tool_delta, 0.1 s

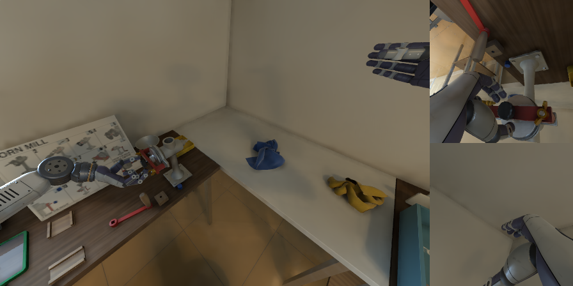R 356 48 358, -79 2 62, 62 4 79, 96, tips 15 -12 123, 21 106 124, 4 106 125, -13 107 122, -28 104 102. L -292 430 376, 71 0 70, -35 -87 36, 44, tips 14 -17 124, 23 -76 125, 6 -76 125, -10 -40 66, -21 -39 59. Head -2 40. Camera 620, 0 64 77, 100 0 0

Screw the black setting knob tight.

R500500500 L500500500500500500491t501495500i500504500m500505500l499500500
